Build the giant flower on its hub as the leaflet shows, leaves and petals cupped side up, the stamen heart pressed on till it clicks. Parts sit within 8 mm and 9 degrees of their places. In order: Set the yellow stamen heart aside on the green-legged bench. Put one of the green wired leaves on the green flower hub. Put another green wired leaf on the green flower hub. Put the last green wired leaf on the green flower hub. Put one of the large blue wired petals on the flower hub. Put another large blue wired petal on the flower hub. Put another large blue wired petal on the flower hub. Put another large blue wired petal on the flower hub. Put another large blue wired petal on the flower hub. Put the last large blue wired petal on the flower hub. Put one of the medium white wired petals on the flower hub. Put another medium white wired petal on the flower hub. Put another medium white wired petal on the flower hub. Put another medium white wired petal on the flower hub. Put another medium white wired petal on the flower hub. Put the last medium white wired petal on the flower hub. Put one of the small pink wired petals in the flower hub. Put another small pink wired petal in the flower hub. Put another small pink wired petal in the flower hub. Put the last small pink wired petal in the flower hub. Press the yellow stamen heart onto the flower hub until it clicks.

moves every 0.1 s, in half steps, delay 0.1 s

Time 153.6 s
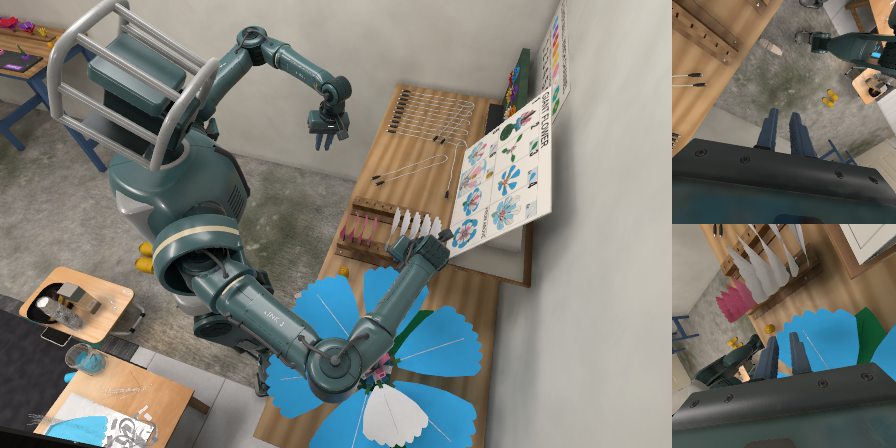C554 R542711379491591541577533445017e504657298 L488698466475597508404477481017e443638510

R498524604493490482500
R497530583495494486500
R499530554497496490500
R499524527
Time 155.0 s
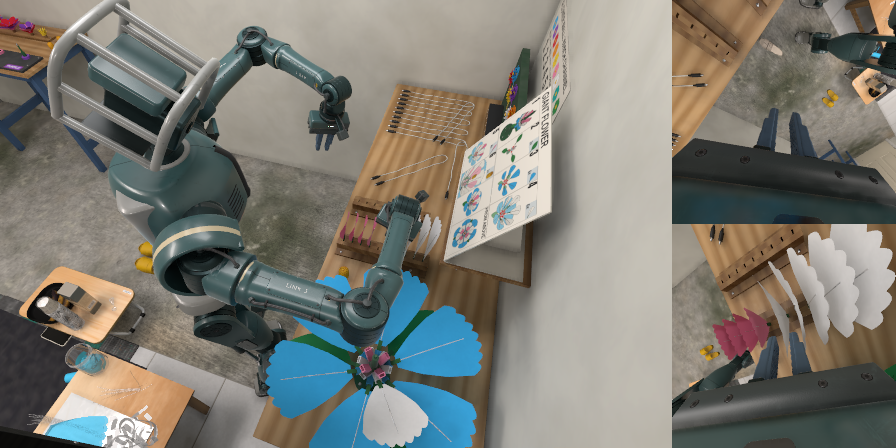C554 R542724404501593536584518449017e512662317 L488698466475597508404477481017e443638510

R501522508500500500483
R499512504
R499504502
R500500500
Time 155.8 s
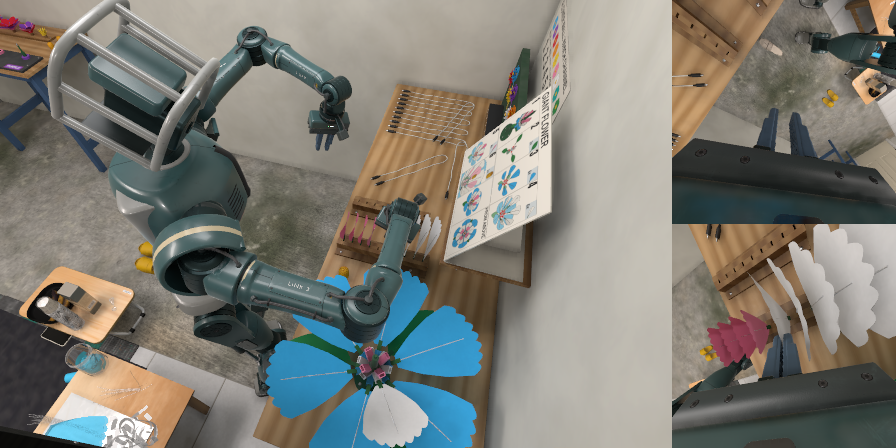C554 R541726406501593536584519450001e512663318 L488698466475597508404477481017e443638510

R496464502
R497458508
R498454516504502501500
R504448541514502508500
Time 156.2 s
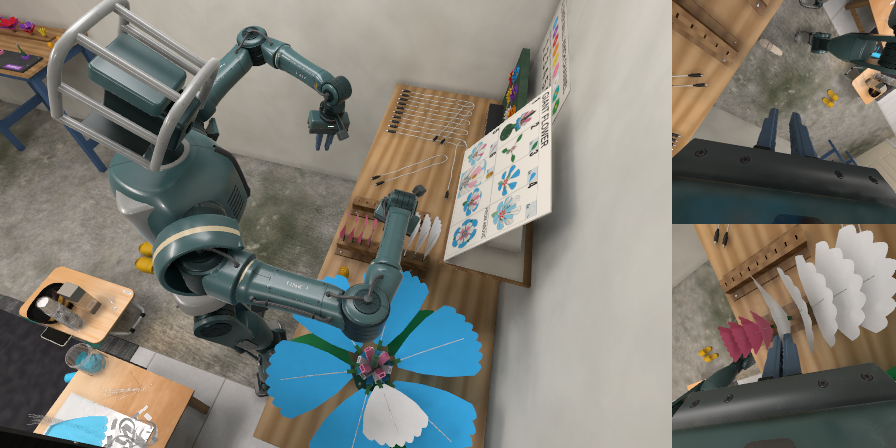C554 R540717407503593536585517449001e512659318 L488698466475597508404477481017e443638510

R513438565526504515500
R519424583537504524500
R522412590545504527500
R523402588552504530500
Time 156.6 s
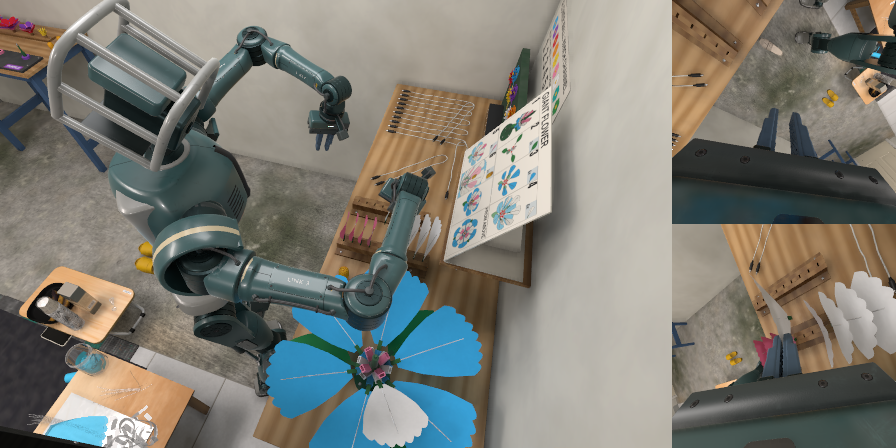C554 R544702422492582556579539454001e514660326 L488698466475597508404477481017e443638510

R521398581557502531500
R520406563554502529500
R517422546546502525500
R512446530532500517500
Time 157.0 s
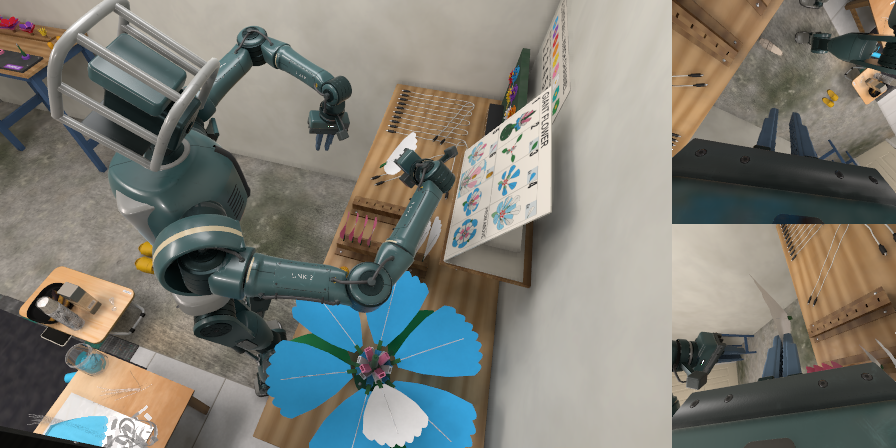C554 R548681438478550584566571475001e514666335 L488698466475597508404477481017e443638510

R508470516520500510500
R504486505
hold
R500498500501500498500
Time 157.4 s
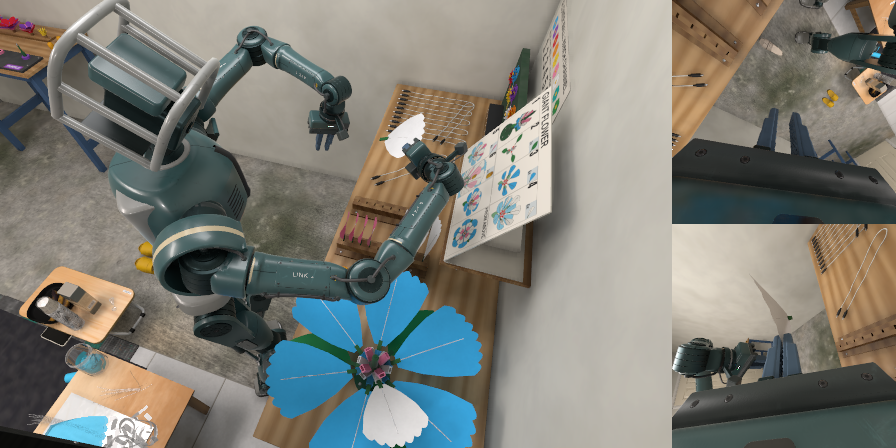C554 R549675441475537589561578485001e514668337 L488698466475597508404477481017e443638510

hold
hold
B500500499
B500500494
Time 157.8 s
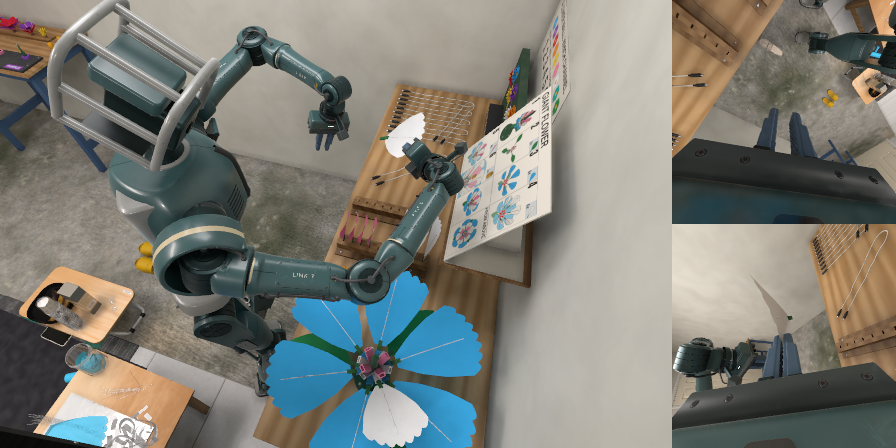C554 R550675441475537590562577485001e514668336 L488698466475597508404477481017e443638510

B500500486
B500501476
B499501465
B499501455
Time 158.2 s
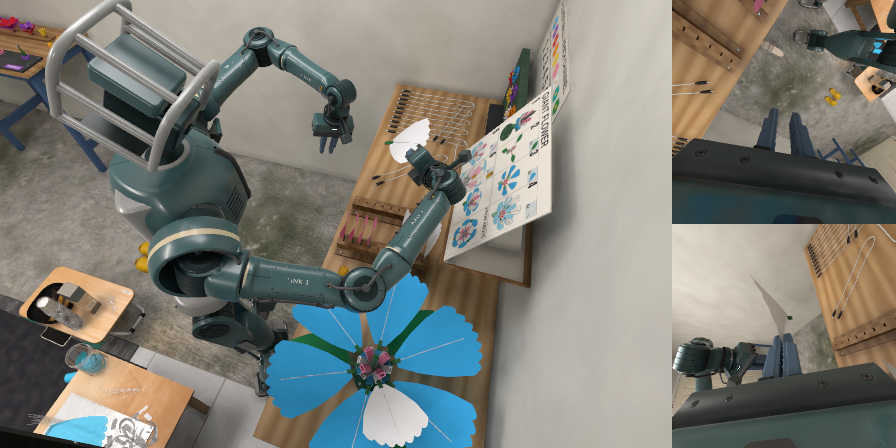C554 R553675431482537591561577481001e510668329 L493698461476597510403477488017e451638507

R498500499 B499502447
B499502440
B499502435
R500500500 B499502429
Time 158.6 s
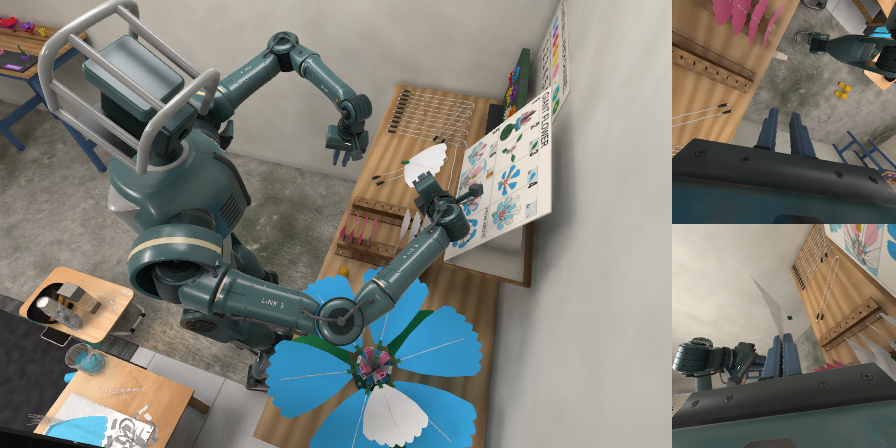C554 R557675405499537593556577470001e497668312 L504698445478597514403477505017e471638498

B499503425
B499503422
B499503422
B499502423
